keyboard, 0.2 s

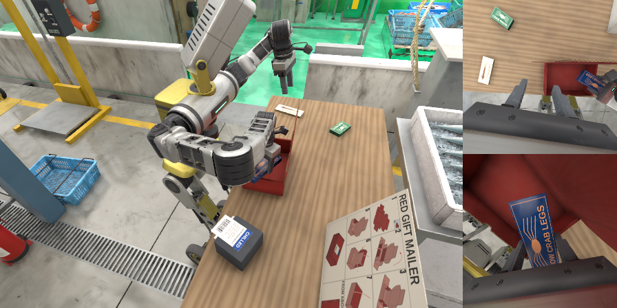R 77 689 639, -1 100 0, 69 0 -72, 55. L 188 494 870, 19 98 -8, -48 2 -88, 50. Base. Camera 811, -4 70 72, 100 6 0

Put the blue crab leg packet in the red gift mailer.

R> d15 w46 q15 x2
